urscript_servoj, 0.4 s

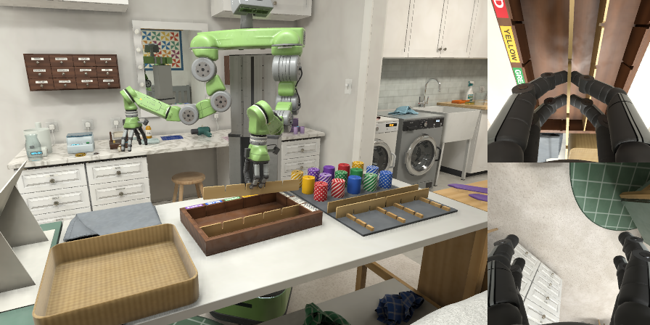R joints 75 -27 83 59 116 153 40, 180 -560 172, 0 0 -100, 100 2 0, 126, tips 18 -74 147, 18 74 147, -18 74 147, -18 -74 147. L joints -3 -15 74 51 133 135 -3, 511 162 140, 5 -6 -100, 73 69 0, 0, tips 18 7 145, 18 -7 146, -18 -7 146, -18 7 146. Torso joints 757. Base. Camera 1583 441 535, -92 -28 -27, -28 96 -1
servoj([1.3038, -0.4778, 1.4560, 1.0221, 2.0239, 2.6634, 0.7047]) # right
rq_move(0) # right
set_thumb([0.018, -0.074, 0.147]) # right
set_index([0.018, 0.074, 0.147]) # right
set_middle([-0.018, 0.074, 0.147]) # right
set_ring([-0.018, -0.074, 0.147]) # right
servoj([-0.0456, -0.2697, 1.2859, 0.8956, 2.3276, 2.3543, -0.0564]) # left
rq_move(255) # left
set_thumb([0.018, 0.007, 0.145]) # left
set_index([0.018, -0.007, 0.146]) # left
set_middle([-0.018, -0.007, 0.146]) # left
set_ring([-0.018, 0.007, 0.146]) # left
set_torso([0.757])
set_base([0.000, 0.000, 0.0000])

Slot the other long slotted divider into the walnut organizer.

servoj([1.3053, -0.4793, 1.4574, 1.0223, 2.0242, 2.6640, 0.7032]) # right
servoj([-0.1241, -0.1995, 1.1841, 0.9153, 2.3971, 2.2886, 0.0717]) # left
set_thumb([0.018, -0.008, 0.137]) # left
set_index([0.018, 0.016, 0.133]) # left
set_middle([-0.018, 0.017, 0.133]) # left
set_ring([-0.018, -0.017, 0.132]) # left
set_base([0.000, 0.000, 0.0001])
